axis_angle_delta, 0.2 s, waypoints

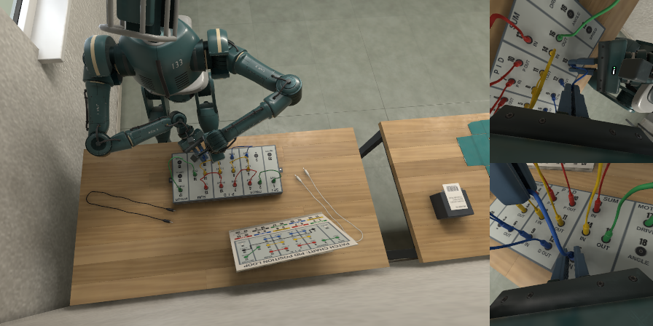R 352 108 72, 56 40 -72, 58 -81 0, 11. L 371 146 177, -21 -16 -96, -93 -28 25, 3. Base. Camera 811 193 1243, -33 8 -94, 11 99 4

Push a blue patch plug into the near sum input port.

right position: 0.0 0.0 -0.3; rotation: -0.14 0.93 0.34 0.3; gripper: 0.0
left position: 0.0 0.0 0.0; gripper: 0.6
